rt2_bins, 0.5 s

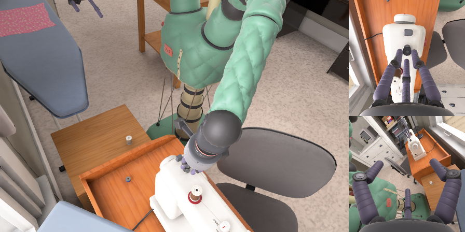R 497 -81 1205, -1 96 -27, 100 1 0, 102. L 506 555 1021, 0 -22 -97, -86 -49 11, 23. Camera 771 784 1629, -41 -51 -76, -82 56 7

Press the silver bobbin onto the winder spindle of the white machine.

0 128 128 128 128 128 128 0 128 129 128 128 128 128 219
